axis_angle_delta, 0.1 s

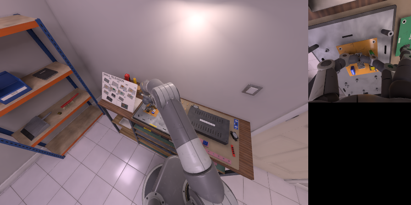R 505 509 914, 2 -4 -100, 97 -24 3, 2, tips 0 -14 158, 30 116 164, 0 11 160, -30 116 164. Base. Head 28 52. Camera 6 192 1742, 54 29 -79, 47 -88 0

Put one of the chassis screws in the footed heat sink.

position: 0.0 0.0 0.0; gripper: 0.0; thumb: 0.0 0.0 0.0; index: 0.0 0.0 0.0; middle: 0.0 0.1 0.0; ring: 0.0 0.0 0.0
base: 0.0 0.0 0.0
head: -0.1 0.0
